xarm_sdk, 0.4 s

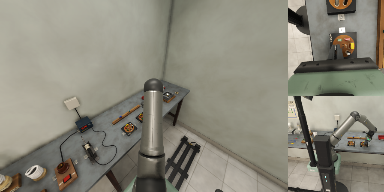R 406 -372 845, 1 37 -93, 100 0 1, 4. Base. Camera -7 86 1523, 55 -59 -58, -73 -68 0
arm.set_servo_cartesian([405.6, -372.0, 845.3, 179.3, -21.8, 90.3])
arm.set_gripper_position(34)
base.move(0.0, 0.0, 0.0)

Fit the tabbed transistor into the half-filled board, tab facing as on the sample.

arm.set_servo_cartesian([405.5, -372.0, 837.2, 179.3, -21.8, 90.3])
arm.set_gripper_position(0)
base.move(0.0, 0.2, 0.0)
